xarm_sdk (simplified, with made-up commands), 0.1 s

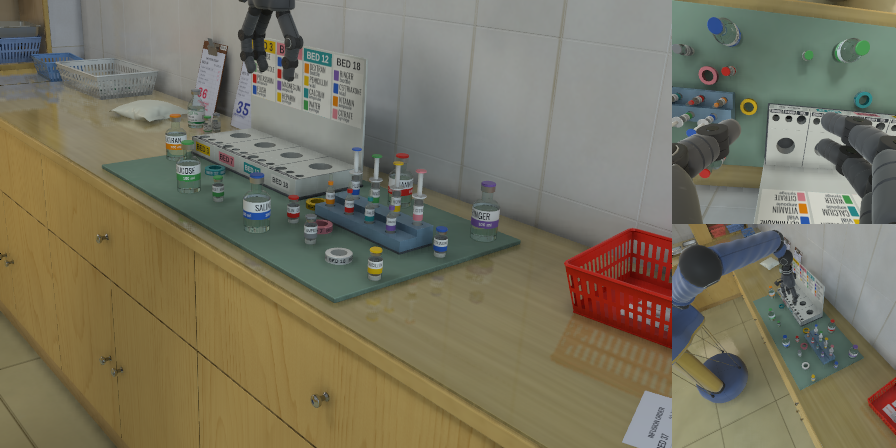R 394 -773 296, 2 1 -100, 64 77 2, 81, tips 0 -56 177, 15 48 178, -15 48 178. Base. Camera -1157 -1157 544, 93 14 -34, 17 -99 4
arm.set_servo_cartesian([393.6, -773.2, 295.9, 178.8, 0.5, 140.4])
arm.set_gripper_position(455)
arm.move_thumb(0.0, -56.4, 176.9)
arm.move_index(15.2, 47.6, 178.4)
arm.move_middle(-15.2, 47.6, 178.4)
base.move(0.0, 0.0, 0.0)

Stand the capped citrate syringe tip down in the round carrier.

arm.set_servo_cartesian([367.6, -818.3, 284.1, 179.9, 0.3, 131.9])
arm.set_gripper_position(355)
arm.move_thumb(0.0, -48.4, 176.9)
arm.move_index(15.2, 35.5, 178.4)
arm.move_middle(-15.2, 35.6, 178.4)
base.move(0.0, 0.1, 0.0)
